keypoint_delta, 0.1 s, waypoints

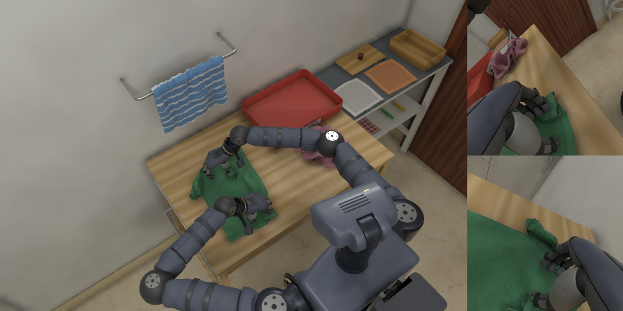R -156 1243 801, 3 100 1, -98 3 -17, 39, tips 15 20 124, 21 74 125, 4 74 125, -13 75 121, -27 77 109. L -4 1251 619, 7 100 5, -83 9 -54, 40, tips 15 -20 124, 21 -74 125, 3 -74 125, -13 -75 121, -28 -77 109. Base. Camera 2099, -7 81 58, 100 8 0

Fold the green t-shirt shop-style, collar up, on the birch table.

R477485484503501499494500499t500499500i500501500m500500500r500501500l500500500 L473489484498500497505499502t500502500i500499500m500499500r500498500l500498500 B501500500
